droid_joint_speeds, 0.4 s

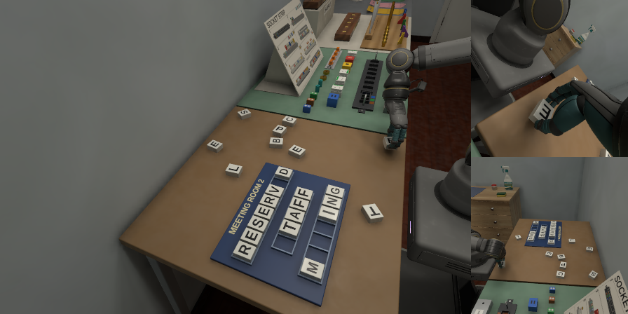R joints 119 50 98 126 -15 82 -108, 262 -90 35, 1 1 -100, -25 97 0, 34, tips 13 16 104, 18 62 105, 4 62 105. Torso joints 380. Base. Camera 361 676 556, 36 -67 -65, -90 -43 -6

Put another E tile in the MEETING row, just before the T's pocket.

[-0.53, -0.13, 0.31, 0.06, 0.22, -0.02, 0.10, 0.76, -0.003, -0.018, 0.010, 0.000, 0.010, 0.005, 0.000, 0.005, 0.003, -0.001, 0.000, 0.000, 0.000]
